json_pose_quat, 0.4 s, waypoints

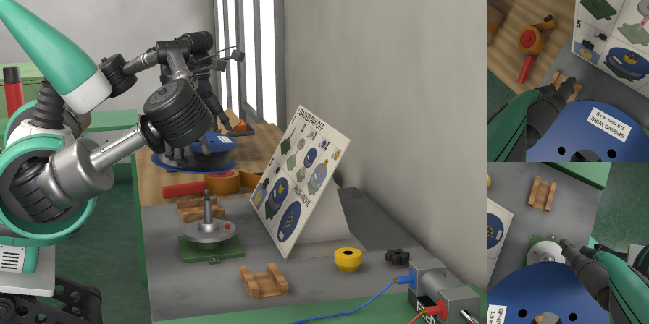R 404 28 242, 26 53 -81, -32 -75 -59, 0, tips 64 96 80, 23 79 104, 4 84 111, -13 79 106, -33 69 91. L 455 132 242, -25 -53 -81, -32 -74 59, 0, tips 64 -96 80, 23 -83 106, 5 -85 110, -13 -78 105, -31 -67 90. Base. Camera 149 -1483 629, 23 93 -27, 97 -25 -4
{"right": {"position": [0.404, 0.028, 0.242], "rotation": [0.299, -0.931, 0.194, -0.076], "gripper": 0.000, "thumb": [0.064, 0.096, 0.080], "index": [0.023, 0.079, 0.104], "middle": [0.004, 0.084, 0.111], "ring": [-0.013, 0.079, 0.106], "little": [-0.033, 0.069, 0.091]}, "left": {"position": [0.455, 0.132, 0.242], "rotation": [0.301, 0.931, -0.193, -0.070], "gripper": 0.000, "thumb": [0.064, -0.096, 0.080], "index": [0.023, -0.083, 0.106], "middle": [0.005, -0.085, 0.110], "ring": [-0.013, -0.078, 0.105], "little": [-0.031, -0.067, 0.090]}, "base": [0.000, 0.000, 0.000]}

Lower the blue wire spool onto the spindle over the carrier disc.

{"right": {"position": [0.410, -0.044, 0.235], "rotation": [0.293, -0.934, 0.193, -0.067], "thumb": [0.065, 0.096, 0.079], "index": [0.023, 0.076, 0.102], "little": [-0.033, 0.058, 0.085]}, "left": {"position": [0.460, 0.061, 0.235], "rotation": [0.295, 0.935, -0.186, -0.062], "thumb": [0.064, -0.095, 0.080], "index": [0.023, -0.071, 0.098], "middle": [0.006, -0.077, 0.110], "ring": [-0.012, -0.074, 0.104], "little": [-0.032, -0.069, 0.091]}}
